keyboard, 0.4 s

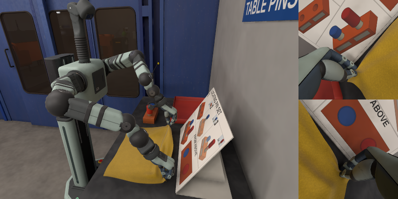R 52 542 504, 1 100 1, 98 0 -19, 0, tips 10 32 106, 17 41 105, 4 41 107, -9 34 51. L 102 493 807, -1 100 0, -98 -1 21, 0, tips 12 -34 105, 20 -42 105, 4 -42 106, -8 -36 47. Base. Camera 557, -1 40 92, 100 3 0

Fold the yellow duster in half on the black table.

R> a5 r34 w3 ring 0 1 -2
